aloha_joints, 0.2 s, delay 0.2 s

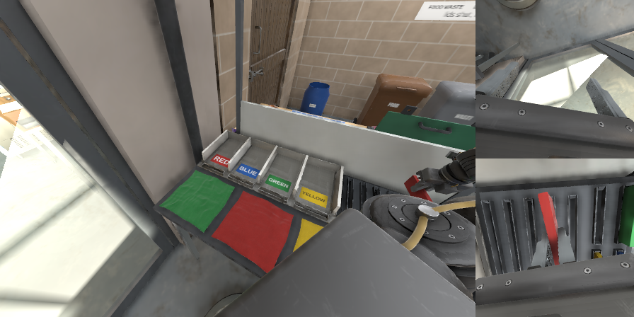R joints 74 125 -98 83 -53 8 -77, 68 -840 133, 18 -23 -96, -77 -64 0, 11. L joints -9 129 18 129 -67 33 146, 355 436 335, 0 0 -100, 0 100 0, 110. Torso joints 799. Base. Head -32 43. Camera 121 -44 644, 62 -38 -68, -52 -85 0
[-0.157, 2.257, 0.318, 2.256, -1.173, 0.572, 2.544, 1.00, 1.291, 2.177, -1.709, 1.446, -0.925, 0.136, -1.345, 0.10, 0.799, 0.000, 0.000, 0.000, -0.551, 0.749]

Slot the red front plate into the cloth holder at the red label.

[-0.156, 2.257, 0.318, 2.255, -1.173, 0.574, 2.542, 1.00, 1.310, 2.160, -1.645, 1.732, -0.976, 0.002, -1.253, 0.00, 0.798, 0.000, 0.000, 0.000, -0.549, 0.749]
